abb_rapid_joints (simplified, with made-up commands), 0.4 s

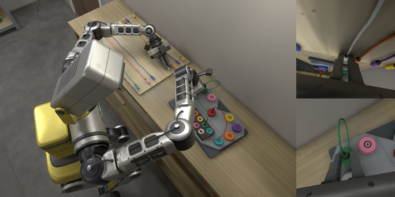R joints 106 5 -107 74 72 -67 79, 603 18 59, 61 -2 -79, -4 -100 -1, 20. L joints 73 64 -73 91 -60 62 -56, 506 229 24, 22 -70 -68, 96 30 0, 11. Torso joints 243. Base. Camera 157 -435 928, 17 48 -86, 94 -35 -1
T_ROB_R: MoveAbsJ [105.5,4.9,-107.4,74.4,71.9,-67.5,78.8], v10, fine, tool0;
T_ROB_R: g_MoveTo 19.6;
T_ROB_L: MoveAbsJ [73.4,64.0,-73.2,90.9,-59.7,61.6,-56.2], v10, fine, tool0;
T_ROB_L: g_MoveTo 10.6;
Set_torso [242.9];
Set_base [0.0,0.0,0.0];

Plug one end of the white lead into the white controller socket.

T_ROB_R: MoveAbsJ [109.1,8.2,-104.4,79.8,74.6,-71.0,78.5], v100, fine, tool0;
T_ROB_L: MoveAbsJ [76.4,64.3,-72.2,95.7,-62.7,63.0,-55.3], v80, fine, tool0;
T_ROB_L: g_MoveTo 0.0;
Set_base [0.1,0.0,0.0];
